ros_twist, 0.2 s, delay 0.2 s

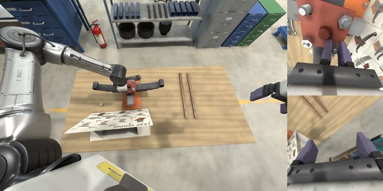R 530 -330 1237, 0 0 -100, 0 -100 0, 94. L 410 271 989, 0 0 -100, -82 -57 0, 18. Base. Camera 211 26 1595, 33 17 -93, 46 -89 0

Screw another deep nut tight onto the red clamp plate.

right_twist: {linear: {x: 0.000, y: 0.000, z: 0.000}, angular: {x: 0.00, y: 0.00, z: 0.00}}
right_gripper: {position: 0.094}
left_twist: {linear: {x: 0.000, y: 0.000, z: 0.000}, angular: {x: 0.00, y: 0.00, z: 0.00}}
left_gripper: {position: 0.033}
cmd_vel: {linear: {x: 0.000, y: 0.000}, angular: {z: 0.00}}
